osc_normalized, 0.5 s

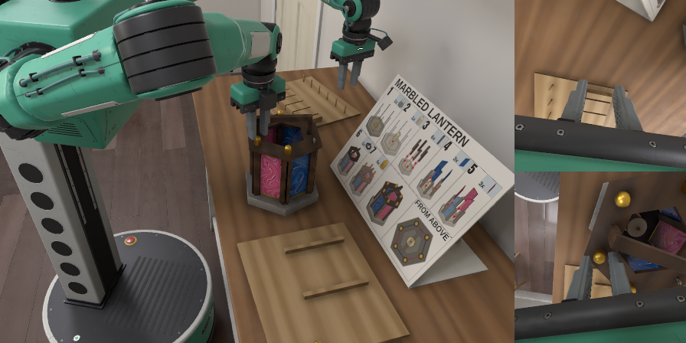R 458 -32 209, 0 0 -100, 71 71 0, 21. L 652 274 195, -1 0 -100, -75 -66 1, 33. Base. Camera 599 -825 740, -14 77 -63, 98 18 1

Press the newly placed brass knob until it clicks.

[-0.002, -0.004, 0.013, 0.000, 0.000, 0.000, 0.85, 0.000, 0.000, 0.000, 0.000, 0.000, 0.000, 0.40, 0.000, 0.000, 0.000]
